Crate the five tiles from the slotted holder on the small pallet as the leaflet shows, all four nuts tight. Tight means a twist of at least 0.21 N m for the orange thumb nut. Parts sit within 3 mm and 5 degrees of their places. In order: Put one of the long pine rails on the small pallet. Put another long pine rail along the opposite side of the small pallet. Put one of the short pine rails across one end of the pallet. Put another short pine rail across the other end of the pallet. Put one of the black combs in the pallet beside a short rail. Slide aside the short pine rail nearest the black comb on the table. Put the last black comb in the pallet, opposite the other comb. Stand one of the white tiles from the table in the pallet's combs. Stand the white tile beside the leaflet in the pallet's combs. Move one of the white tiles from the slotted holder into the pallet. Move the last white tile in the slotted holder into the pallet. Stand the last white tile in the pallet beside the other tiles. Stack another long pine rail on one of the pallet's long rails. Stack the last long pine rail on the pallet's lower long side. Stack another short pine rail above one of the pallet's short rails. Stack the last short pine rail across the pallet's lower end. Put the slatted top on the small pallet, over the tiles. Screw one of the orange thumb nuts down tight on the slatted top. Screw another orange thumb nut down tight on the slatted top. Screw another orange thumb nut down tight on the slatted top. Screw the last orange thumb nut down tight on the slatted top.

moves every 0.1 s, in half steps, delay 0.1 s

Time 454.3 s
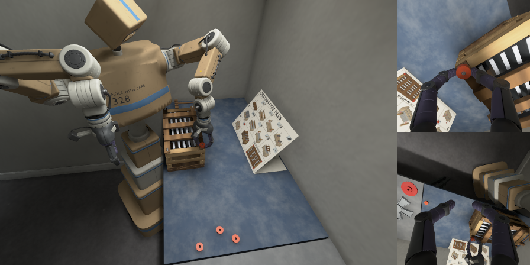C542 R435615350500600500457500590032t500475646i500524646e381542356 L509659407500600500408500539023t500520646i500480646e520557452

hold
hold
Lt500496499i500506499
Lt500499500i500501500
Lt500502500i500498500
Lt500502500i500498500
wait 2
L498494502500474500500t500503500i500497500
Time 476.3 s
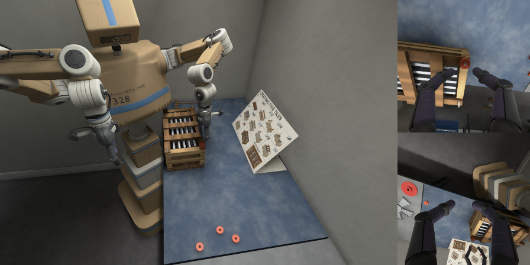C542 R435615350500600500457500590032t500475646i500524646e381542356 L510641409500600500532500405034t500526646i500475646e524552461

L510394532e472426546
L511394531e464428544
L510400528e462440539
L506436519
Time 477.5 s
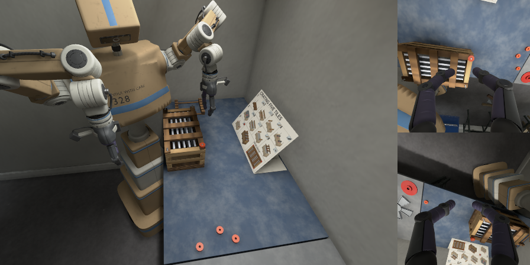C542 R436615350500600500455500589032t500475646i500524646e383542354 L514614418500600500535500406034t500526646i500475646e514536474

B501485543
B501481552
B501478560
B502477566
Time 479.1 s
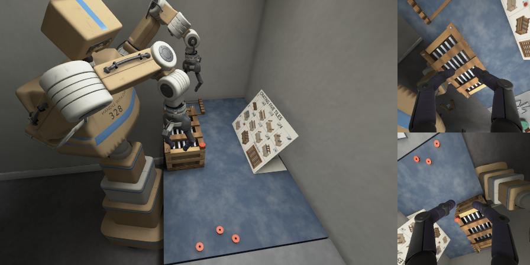C542 R489615364500600500404500529032t500475646i500524646e450542329 L493614467500600500592500460034t500526646i500475646e451536507

B501480556
B501483547
B501486537
B500490528
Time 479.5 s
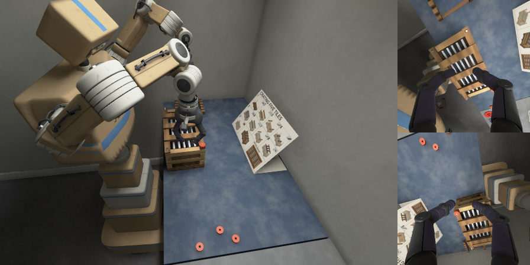C542 R496615371500600500401500515032t500475646i500524646e463542330 L485614474500600500597500474034t500526646i500475646e439536507

B500494518
hold
hold
hold
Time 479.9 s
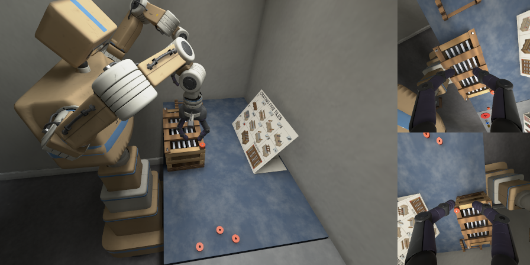C542 R498615374500600500401500510032t500475646i500524646e465542331 L482614475500600500598500479034t500526646i500475646e436536506

R505514484500492500500t500496500i500504500e500500494 B500500500
R516534465500482500500e495500484
R530556442500470500500t500497500e500510472
R538570429500462500500e512526465
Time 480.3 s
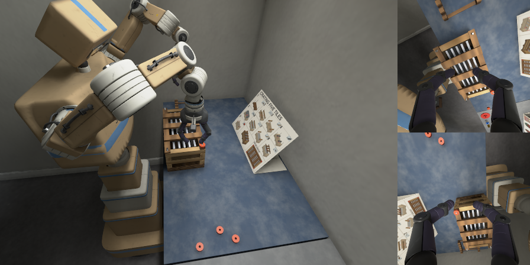C542 R501620369499600500400499502039t500472646i500527646e465543327 L482614475500600500598500479034t500526646i500475646e436536506

R541578421502458498500e521542459
R543580419502458498500e524550460
R543582419500458498500e524556464
R541580419500458498500e524562468
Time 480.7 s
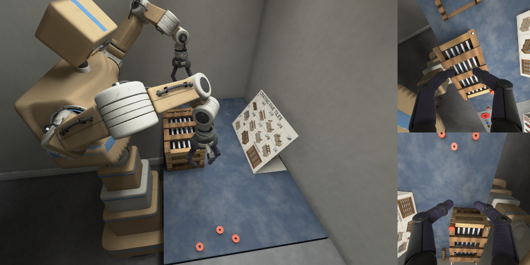C542 R510636353499600501404499473040t500471646i500528646e469552319 L482614475500600500598500479034t500526646i500475646e436536507

R541582419500456498500e524570468
R541582419500456498500e522576473
R541582419500456496500e523578481
R539580421500458496500e521578489
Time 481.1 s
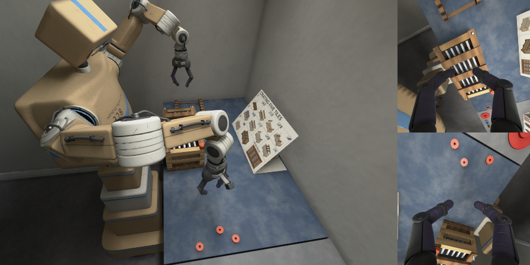C542 R519653337498600501416499445040t500471646i500528646e473566313 L482614475500600500598500479034t500526646i500475646e436536507

R535582428500462496500e520576497
R530584440498468498500e520576505
R519590459498478498500e519580517
R509586481500488498500
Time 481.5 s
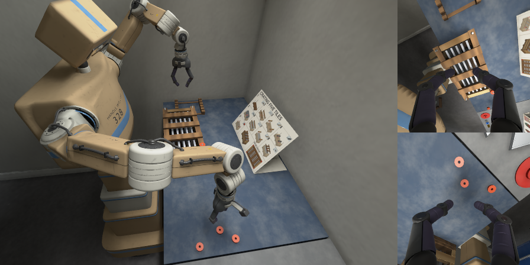C542 R526671323499600500433499426040t500471646i500528646e477581313 L482614475500600500598500479034t500526646i500475646e436536507

R502574494
R498554500
R498528504
hold
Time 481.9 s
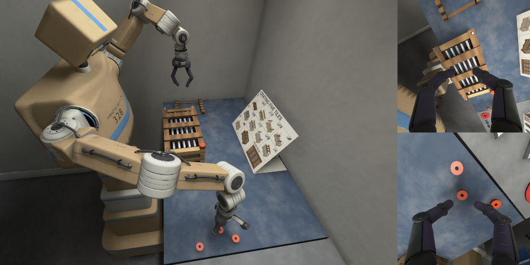C542 R527686321499600500436500424040t500471646i500528646e478590316 L482614475500600500598500479034t500526646i500475646e436536507

hold
hold
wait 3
R494494502
R494494504
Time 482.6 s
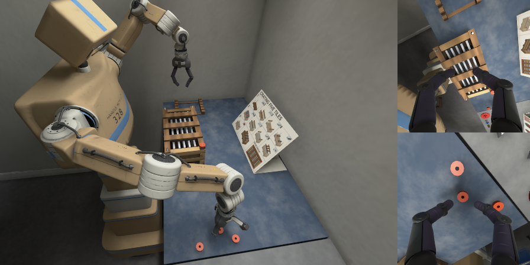C542 R527686321500600500435500424040t500471646i500528646e478590315 L482614475500600500598500479034t500526646i500475646e436536507

hold
hold
hold
R496516504
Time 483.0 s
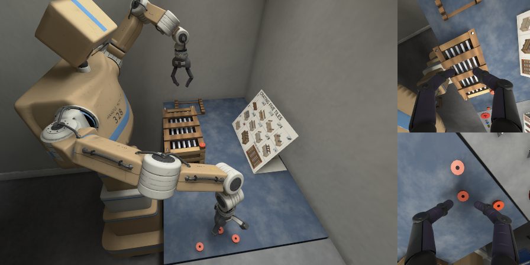C542 R527686322500600500435500424040t500471646i500528646e478590315 L482614475500600500598500479034t500526646i500475646e436536507

R495532508
R495538508
R498532504
R496530502
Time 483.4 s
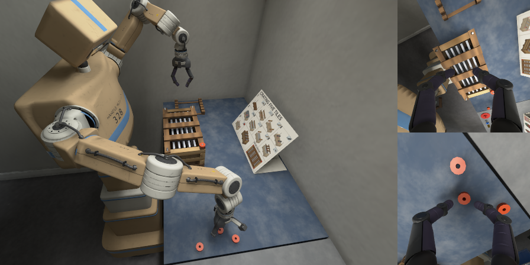C542 R527693323499600500435500424040t500471646i500528646e479595318 L482614475500600500598500479034t500526646i500475646e436536507

R496524502
R496512500
hold
hold
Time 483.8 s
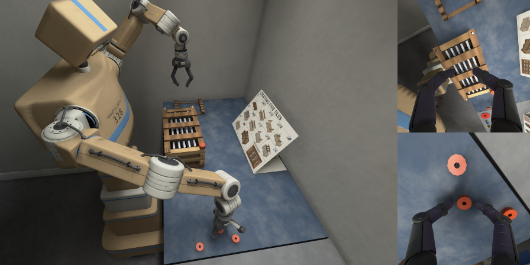C542 R527697322499600500435500424040t500471646i500528646e479598319 L482614475500600500598500479034t500526646i500475646e436536507

hold
R496498502
R496500502
R496502502
R496502500
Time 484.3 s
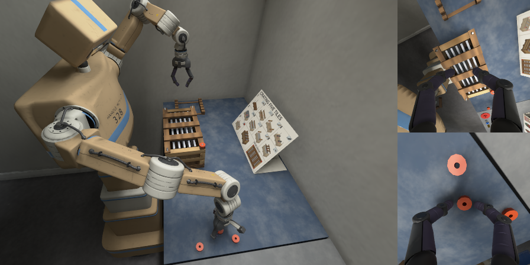C542 R527698323500600500435500424040t500471646i500528646e479598320 L482614475500600500598500479034t500526646i500475646e436536507

R496502500e501516510
R496502500
R496496500t500501500i500499500
Rt500504499i500493499
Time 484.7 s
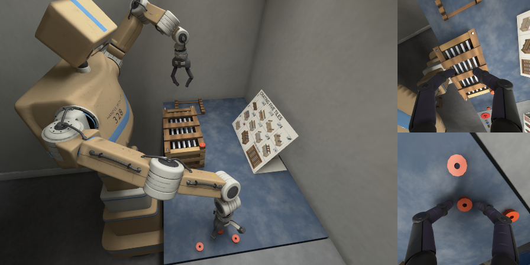C542 R527698323500600500435500424040t500471646i500528646e479600320 L482614475500600500598500479034t500526646i500475646e436536507

Rt500506499i500491499
R494496502t500506499
Ri500495499
hold
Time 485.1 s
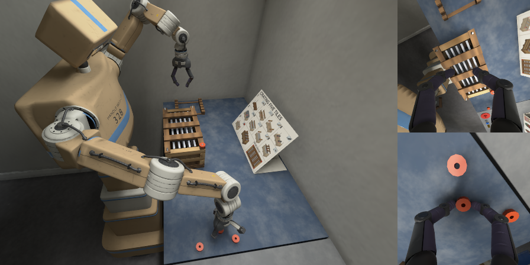C542 R527698323500600500435500424026t500477645i500520645e479599320 L482614475500600500598500479034t500526646i500475646e436536507

Rt500504499i500495499
Rt500508498i500490497
Rt500509498i500489497
Rt500509498i500488497
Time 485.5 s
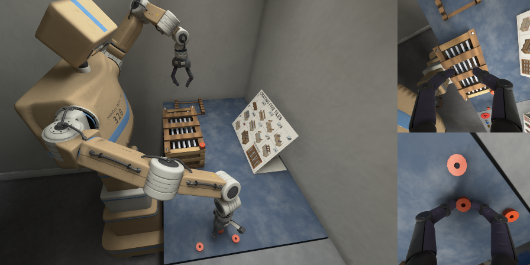C542 R527698323500600500435500424023t500479645i500519645e479599320 L482614475500600500598500479034t500526646i500475646e436536507

hold
Rt500509498i500486496
hold
R496494500t500510497i500486495
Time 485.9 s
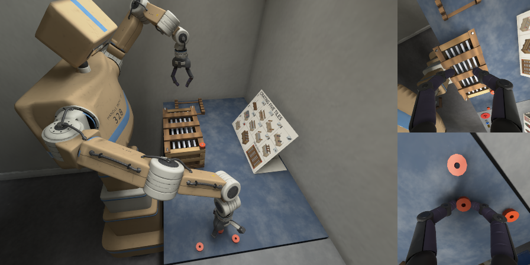C542 R527698323500600500435500424022t500480645i500519645e479599320 L482614475500600500598500479034t500526646i500475646e436536507

R496484500
R494470502
R494452502
R496434500e497450488
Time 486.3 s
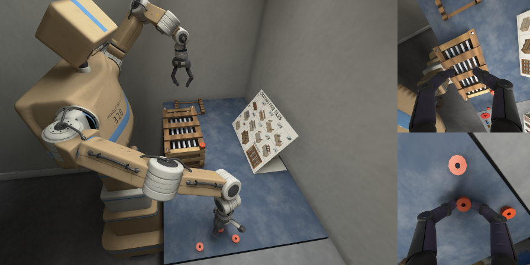C542 R527693323500600500435500424022t500480646i500519645e478596317 L482614475500600500598500479034t500526646i500475646e436536507

R496418502e497442490
R496408500
R496408500
R494410500
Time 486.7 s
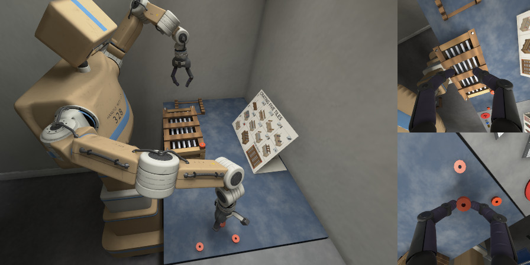C542 R527676322500600500435500424022t500480646i500519645e477583313 L482614475500600500598500479034t500526646i500475646e436536507

R496406502498500500500
R494408504
R491410509500496502500
R481420521500488502500
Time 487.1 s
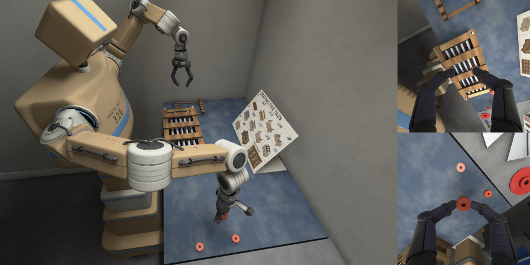C542 R526658323501600500436500423022t500480646i500519645e475572312 L482614475500600500598500479034t500526646i500475646e436536507

R461448549500470500500
R441472574500454500500e486464493
R424488591500442502500e488468499
R418494599500438502500
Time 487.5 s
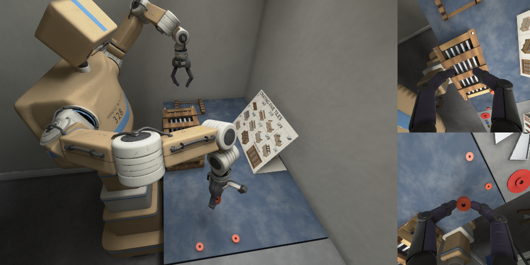C542 R516651336501600500461500408022t500480646i500519645e471565310 L482614475500600500598500479034t500526646i500475646e436536507

R416498604500434502500
R418498603500434502500
R417498606502432502500
R417498608502434502500
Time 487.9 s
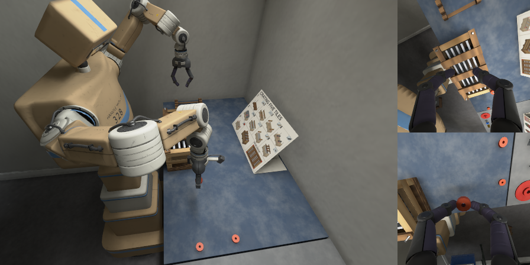C542 R500650356501600499506499400022t500480646i500519645e472562314 L482614475500600500598500479034t500526646i500475646e436536507

R417498606502434502500
R417498606500434502500e519486577
R416498604502434502500e514484587
R417498606502434502500
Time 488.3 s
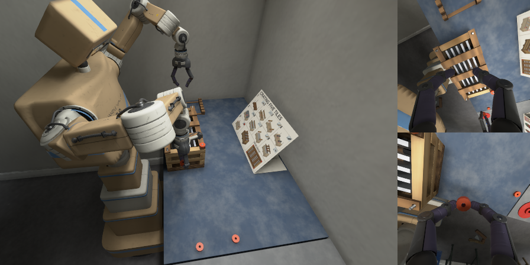C542 R484650378501600499550499413022t500480646i500519645e476558329 L482614475500600500598500479034t500526646i500475646e436536506

R417498606502434502500
R422498595500438502500
R435498578502450502500
R455498553502464502500
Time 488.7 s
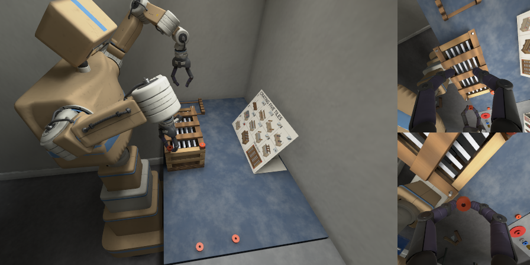C542 R469650397501600500582499442022t500480646i500519645e476556349 L482614476500600500598500479034t500526646i500475646e436536506

R478498525
R492498507502494500500
R498498498
hold
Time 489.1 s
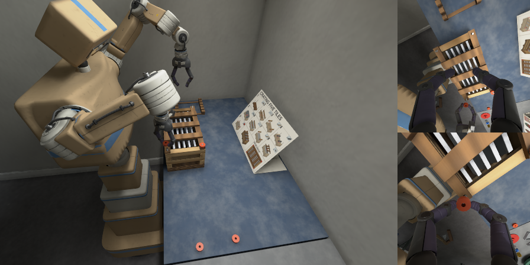C542 R466650401500600501586500449022t500480646i500519645e475556353 L482614476500600500598500479034t500526646i500475646e436536506

hold
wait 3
R500498496
hold
hold
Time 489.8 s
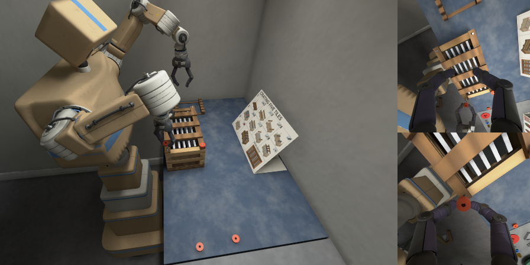C542 R466650400500600501586500449022t500480646i500519645e475557352 L482614476500600500598500479034t500526646i500475646e436536507

hold
R498502496500474500500
R500506494500446500500
R500508496502430500500
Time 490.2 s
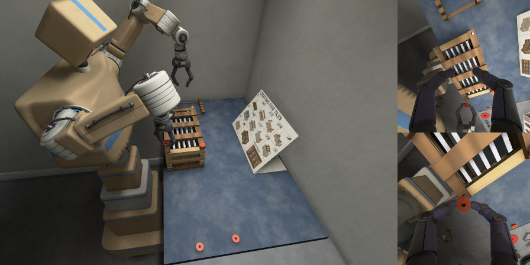C542 R466651400500600501591500460022t500480646i500519645e475557352 L482614476500600500598500479034t500526646i500475646e436536507

R500508496502430500500
R500508496502430500500e498496500
R500506496502436500500
R500502498500458500500
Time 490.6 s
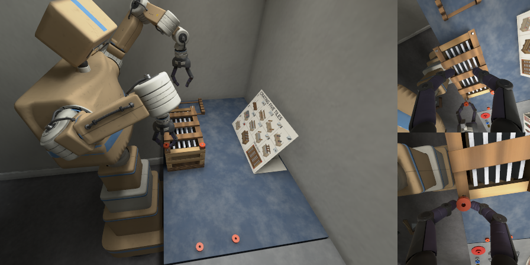C542 R467653399499600502600500508022t500480646i500519645e475556352 L482614475500600500598500479034t500526646i500475646e436536507

R500500498500482500500
hold
hold
hold
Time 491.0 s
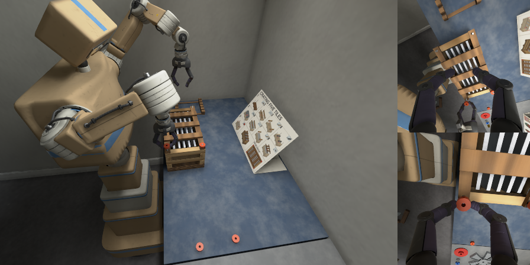C542 R467654399499600502598501521022t500480646i500519645e475556352 L482614476500600500598500479034t500526646i500475646e436536507

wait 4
Rt500515494i500480492
R496500500t500516493i500478491
R496502500t500517493i500477490
R496502500
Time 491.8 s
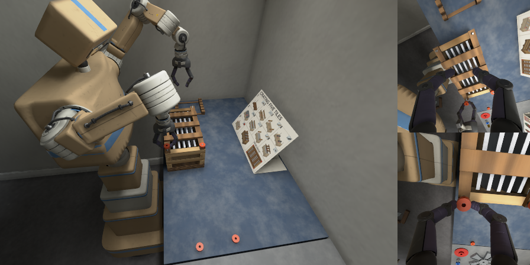C542 R467654400499600502598501520021t500481645i500519645e475556352 L482614476500600500598500479034t500526646i500475646e436536507

R498502498t500516494
R498502498
hold
R496500498
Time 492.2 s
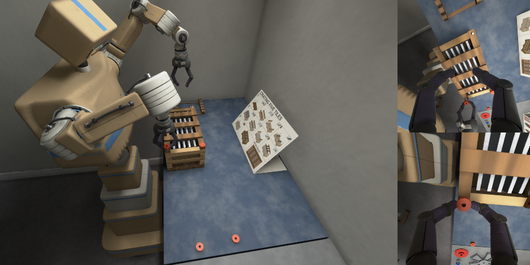C542 R467655400499600502598500520021t500481645i500519645e476557352 L482614476500600500598500479034t500526646i500475646e436536507

hold
R498500496
R500500498
R500502498
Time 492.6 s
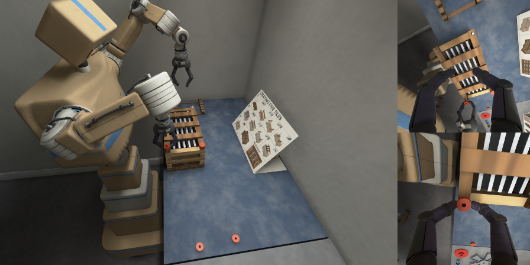C542 R467655399499600502598500520021t500481645i500519645e476557352 L482614476500600500598500479034t500526646i500475646e436536507

R498504500
R496504500
R496506498
R498508498
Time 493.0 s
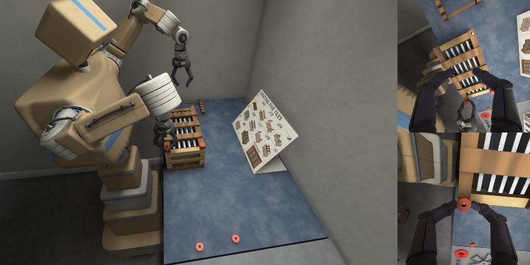C542 R467657400499600502598501520021t500481645i500519645e476558353 L482614476500600500598500479034t500526646i500475646e436536507

R498506498
hold
hold
hold
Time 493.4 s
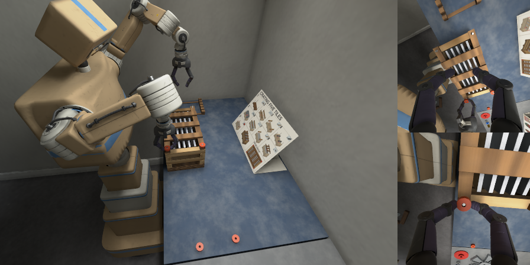C542 R467658400499600502598500520021t500481645i500519645e476559353 L482614476500600500598500479034t500526646i500475646e436536507

Rt500515494i500478491
R498498498t500514494i500479492
R498498498500508500500t500513495i500480493
R498498498500544500500i500481493
R498498498500586500500
R498498498500610502500t500512496i500482494
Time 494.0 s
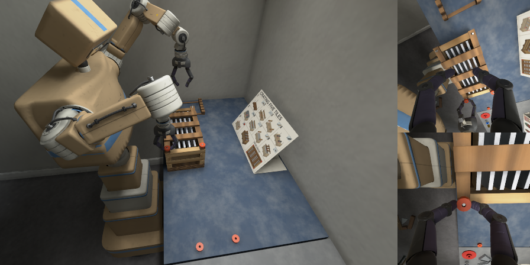C542 R467658400500600502600501491022t500481645i500519646e477560353 L482614476500600500598500479034t500526646i500475646e436536507

R498498498500614502500
R498498498498614502500t500511496i500483494
R498498498498616502500i500484495
R498498498498614502500t500511496i500486495e504510498
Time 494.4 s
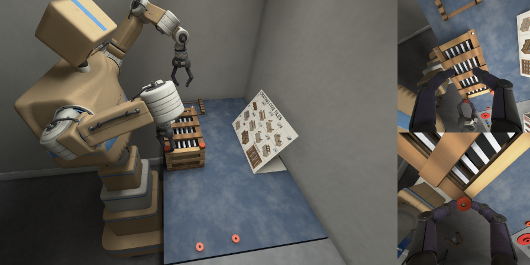C542 R467658400499600501563502422022t500480646i500519646e478564352 L482614476500600500598500479034t500526646i500475646e436536507

R498498498500614502500t500510496
R498498498500616500500t500510497i500487496
R498498498498616500500
R498498498498614502500
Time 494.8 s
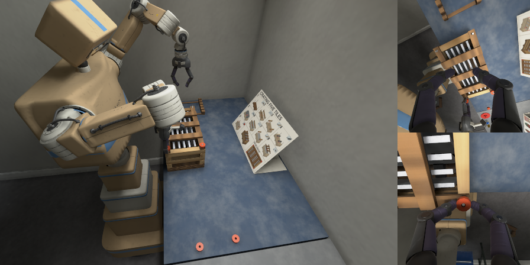C542 R467658400500600501488501401022t500480646i500519646e479566352 L482614476500600500598500479034t500526646i500475646e436536507

R498498498500614502500t500510497i500488496e500498498
R498498496500614502500t500509497i500489497e496488500
R498498496498614502500t500508497i500490497
R498498496498616502500i500491497
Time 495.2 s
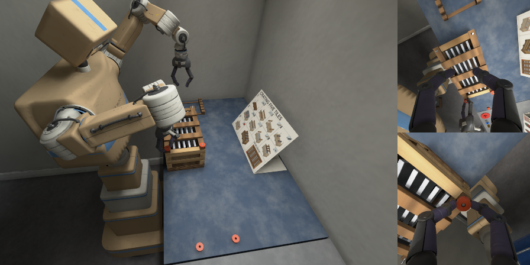C542 R467658400499600502420500440023t500480646i500519646e479565352 L482614476500600500598500479034t500526646i500475646e436536507

R498498496498616502500t500507497
R498498496498614502500t500507498e498494500
R498498496500614502500
R498498496500612502500t500508497i500489496e498498498
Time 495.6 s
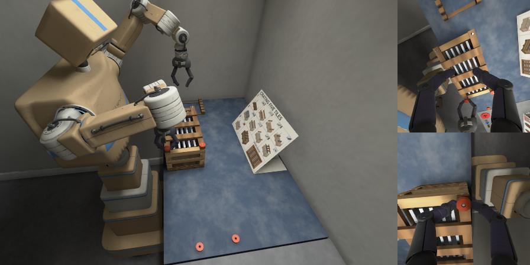C542 R467658400499600502401499517023t500480646i500520646e479566352 L482614476500600500598500479034t500526646i500475646e436536507

R498498496498614502500i500488496
R498498496498614502500i500489496e500498500
R496498496498612502500t500508497i500487495e498492500
R496498496500614502500t500509497i500486495
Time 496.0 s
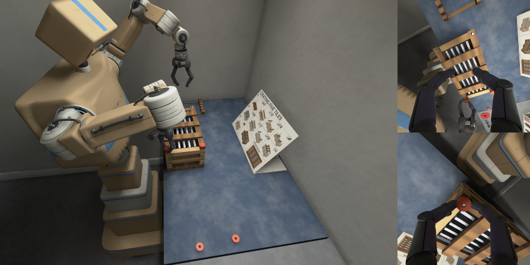C542 R467658400499600502443498582023t500480645i500520646e479565352 L482614476500600500598500479034t500526646i500475646e436536507

R496498496500614502500t500510497i500484495
R496496496500614502500i500483494e504510496
R496496498498614502500e498492502
R496498498498614502500t500509497i500485495e496490504
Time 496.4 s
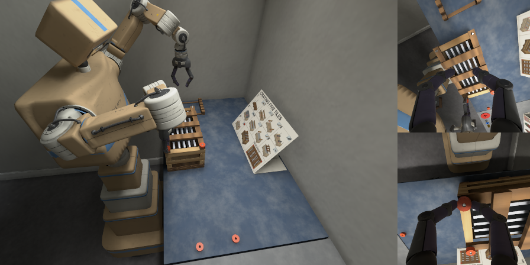C542 R467658400499600502520498598022t500481645i500520646e479566351 L482614476500600500598500479034t500526646i500475646e436536507

R496498498500606502500t500508497i500486495
R496498498500570502500t500507498i500488496
Rt500506498i500489496
hold
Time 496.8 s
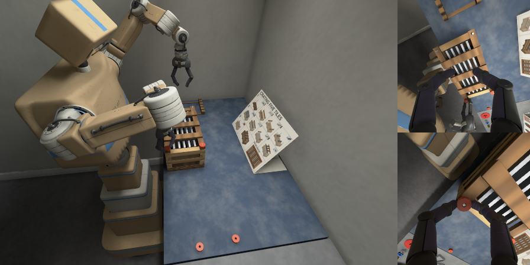C542 R467658400499600502566499575023t500481646i500520646e479566351 L482614476500600500598500479034t500526646i500475646e436536507

Ri500489497
Rt500504499i500492498
Rt500501499i500497499
Rt500499500i500501500
Rt500497500i500502500
Rt500498500
hold
R500496498500492498500t500497500i500503500
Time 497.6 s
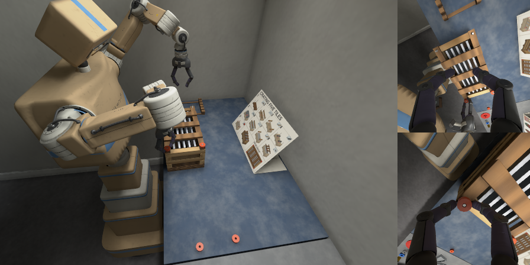C542 R467658400499600502565499576028t500478646i500523647e479566351 L482614476500600500598500479034t500526646i500475646e436536507

R498494498498452498500
R498490500498408496500t500497500i500502500e493482510
R498492500498380498500e491478511
R498496498500376498500e492482505
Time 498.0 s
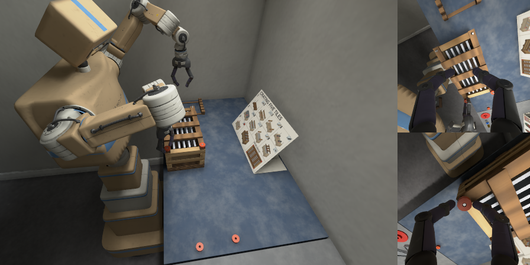C542 R467657400500600500528499596034t500475646i500525647e478563353 L482614475500600500598500479034t500526646i500475646e436536507

R498498498500374500500t500499500
R498498498500376500500i500501500
R498498498500374500500
R498498500500374500500e492484505
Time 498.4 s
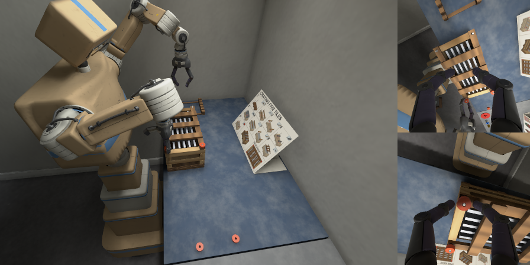C542 R467657400500600500444500583035t500474646i500526647e477561353 L482614476500600500598500479034t500526646i500475646e436536507

R498496498500376500500
R498496498500376500500
R498498498500374500500
R498498500500374500500e493484508
